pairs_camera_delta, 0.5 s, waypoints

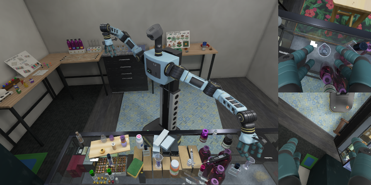R -262 -360 1290, 9 80 59, 57 45 -69, 112, tips 19 -66 131, 19 66 131, -19 66 131, -19 -66 131. L 610 344 770, 18 98 11, -97 19 -12, 46, tips 19 31 131, 19 -31 131, -19 -31 131, -19 31 131. Base. Camera 1786, -8 -80 -59

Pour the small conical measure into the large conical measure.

R: position x=+0 y=+0 z=+0 rotation rx=-0.1 ry=+0.0 rz=+0.0 | L: position x=+4 y=+33 z=+29 rotation rx=+0.2 ry=+1.1 rz=+0.6 grip=-1 index index_x=+0 index_y=+0 index_z=+0 middle middle_x=+0 middle_y=+0 middle_z=+0 ring ring_x=+0 ring_y=+0 ring_z=+0 | base forward=+0 left=+0 turn_left=+0.0
